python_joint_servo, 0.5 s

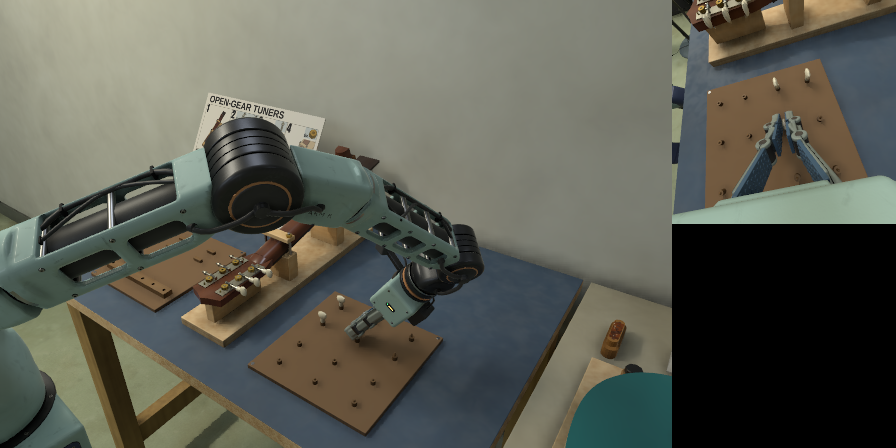R joints 39 64 20 68 14 71 -130, 561 -125 34, -6 61 -79, 99 10 0, 7. Torso joints 405. Base. Camera -5 -602 672, 64 59 -50, 67 -74 -2
arm.servo_j([0.688, 1.120, 0.351, 1.193, 0.242, 1.241, -2.267])
arm.gripper.move(0.007)
torso.move(0.405)
base.move(0.000, 0.000, 0.000)

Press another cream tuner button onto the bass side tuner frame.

arm.servo_j([0.682, 1.045, 0.356, 1.250, 0.242, 1.230, -2.241])
arm.gripper.move(0.000)
